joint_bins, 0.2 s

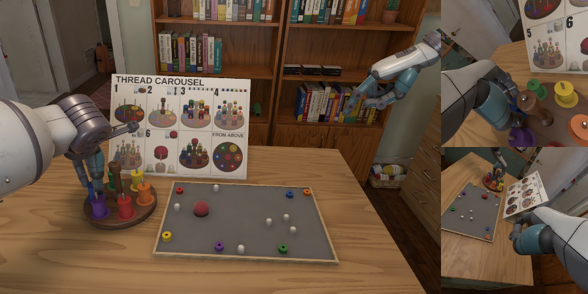R joints 131 53 -74 86 111 -78 -32, 802 -261 251, 0 0 -100, 39 92 0, 0, tips 44 96 117, 40 136 150, 8 50 80. L joints 143 66 -111 104 59 -73 80, 803 452 66, 1 -1 -100, -82 -58 0, 38, tips 21 -28 153, 34 -86 154, 9 -87 155. Torso joints 279. Camera 181 204 530, 86 -10 -50, -10 -99 3

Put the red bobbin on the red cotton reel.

128 128 128 128 128 128 128 0 128 128 128 128 128 128 128 128 128 128 128 128 128 128 128 128 86 129 127 128 128 128 128 128 128 128 128
